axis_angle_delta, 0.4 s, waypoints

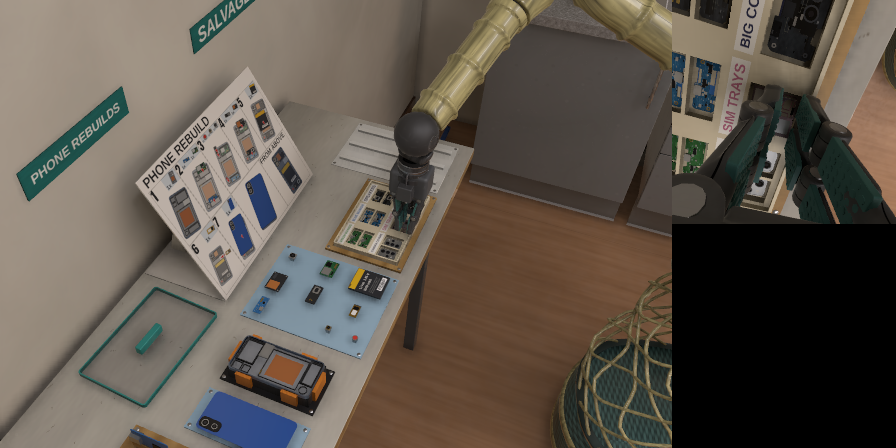R 776 68 886, 0 0 -100, -98 21 0, 15. Base. Camera 720 1119 1904, 14 -70 -70, -98 -20 0

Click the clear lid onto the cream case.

position: 0.0 0.0 0.0; rotation: -0.37 -0.21 -0.91 0.5; gripper: 3.0
base: 0.0 0.0 0.0
